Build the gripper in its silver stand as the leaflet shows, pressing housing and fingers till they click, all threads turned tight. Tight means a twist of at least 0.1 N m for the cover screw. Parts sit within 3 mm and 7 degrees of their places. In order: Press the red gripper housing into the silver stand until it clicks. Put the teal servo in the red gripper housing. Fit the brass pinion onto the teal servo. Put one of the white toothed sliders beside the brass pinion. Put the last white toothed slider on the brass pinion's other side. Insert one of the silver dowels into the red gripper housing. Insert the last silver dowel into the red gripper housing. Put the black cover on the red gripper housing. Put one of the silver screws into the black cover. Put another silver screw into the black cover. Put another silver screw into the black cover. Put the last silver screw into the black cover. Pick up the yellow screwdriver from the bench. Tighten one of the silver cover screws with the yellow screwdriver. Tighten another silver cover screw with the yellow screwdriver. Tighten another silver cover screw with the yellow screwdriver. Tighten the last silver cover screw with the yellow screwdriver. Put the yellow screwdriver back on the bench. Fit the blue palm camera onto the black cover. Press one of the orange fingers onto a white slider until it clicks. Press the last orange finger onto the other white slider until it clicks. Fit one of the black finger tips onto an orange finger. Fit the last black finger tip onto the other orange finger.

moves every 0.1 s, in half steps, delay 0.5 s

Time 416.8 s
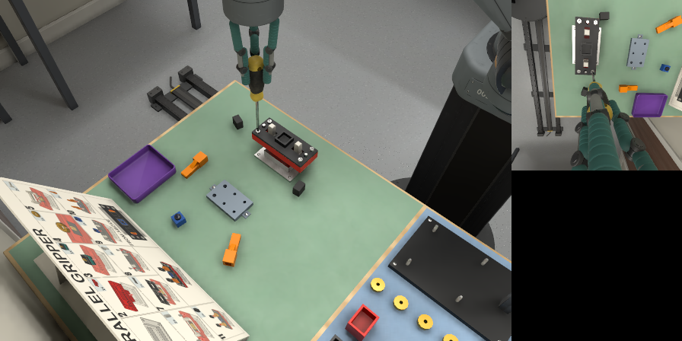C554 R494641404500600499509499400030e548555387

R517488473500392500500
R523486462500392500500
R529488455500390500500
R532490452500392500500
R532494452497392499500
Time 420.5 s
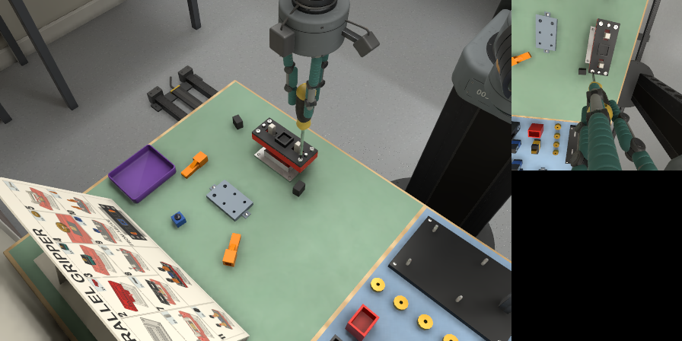C554 R516639384500600500481500598030e569540376

R501502502500618500500
R501504502500618500500
R500504500500618500500
R500504500502618499500
R500504500502618499500
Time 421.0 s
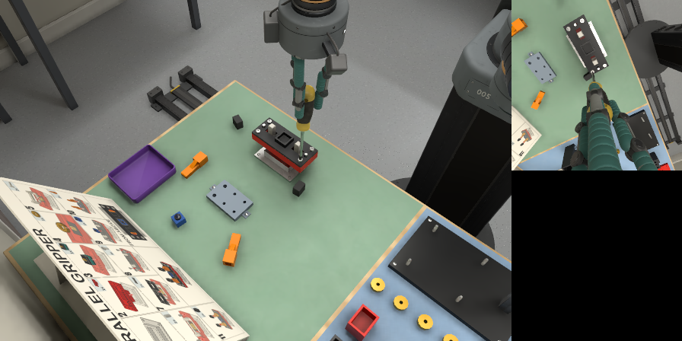C554 R516640384500600500556500583030e569541375

R501504502502618499500
R501504502500610500500
R501502502500570500500
R498502501502526499500
hold
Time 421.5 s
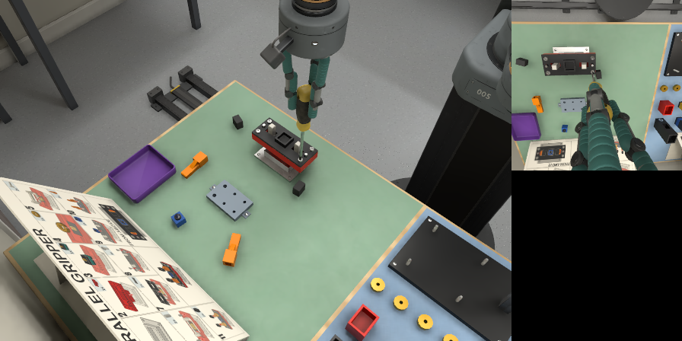C554 R517640384500600500599500489030e569542375

hold
R501500502500494500500
R502496499502482499500
R500496500502442499500
R500496500502402499500
